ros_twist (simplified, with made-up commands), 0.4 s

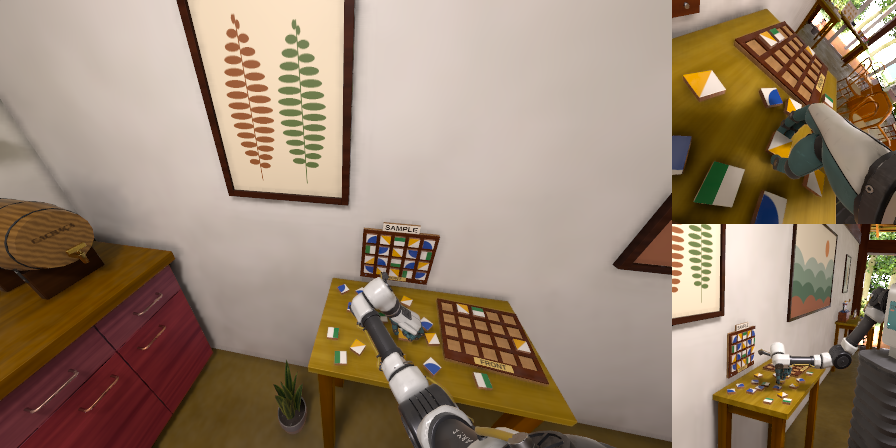R 393 -452 15, 0 0 -100, -59 -81 0, 33, tips 15 23 124, 24 71 125, 6 71 125, -10 41 57, -22 41 52. Base. Camera 73 -43 730, 77 -37 -52, -43 -90 0

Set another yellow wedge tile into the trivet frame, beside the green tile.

twist: {linear: {x: 0.009, y: -0.021, z: 0.076}, angular: {x: 0.00, y: 0.00, z: -0.02}}
gripper: {position: 0.019}
thumb: {thumb_x: 0.000, thumb_y: 0.000, thumb_z: 0.000}
index: {index_x: 0.000, index_y: 0.000, index_z: 0.000}
middle: {middle_x: 0.000, middle_y: 0.000, middle_z: 0.000}
ring: {ring_x: -0.002, ring_y: 0.004, ring_z: -0.003}
little: {little_x: -0.001, little_y: 0.004, little_z: -0.004}
cmd_vel: {linear: {x: 0.000, y: 0.000}, angular: {z: 0.000}}
